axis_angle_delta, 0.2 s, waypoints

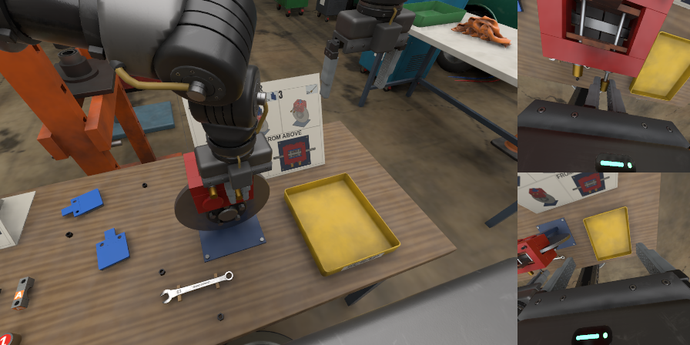R 480 -320 384, 0 0 -100, 0 -100 0, 110. L 388 -62 255, 2 0 -100, 4 -100 1, 14. Base. Camera 129 -23 616, 63 -19 -76, -29 -96 0

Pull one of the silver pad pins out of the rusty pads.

right position: -0.3 0.0 0.2; rotation: -0.17 -0.99 -0.01 0.2
left position: -3.7 -0.1 0.1; rotation: 0.07 1.00 -0.07 0.7; gripper: 0.0
base: 0.0 0.0 0.0
